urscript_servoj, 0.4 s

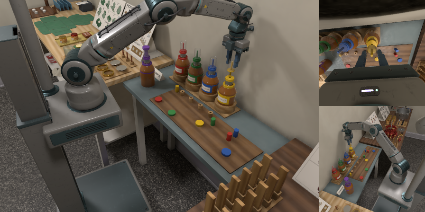R joints 21 52 21 58 -17 73 -10, 711 -127 267, 0 0 -100, 14 -99 0, 33. Torso joints 553. Base. Camera -25 -903 816, 34 72 -61, 90 -44 -2
servoj([0.3676, 0.9078, 0.3744, 1.0101, -0.3046, 1.2674, -0.1738])
rq_move(178)
set_torso([0.553])
set_base([0.000, 0.000, 0.0000])

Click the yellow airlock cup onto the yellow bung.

servoj([0.3675, 0.9138, 0.3711, 1.0214, -0.3067, 1.2469, -0.1714])
rq_move(255)
set_base([0.000, 0.000, 0.0001])
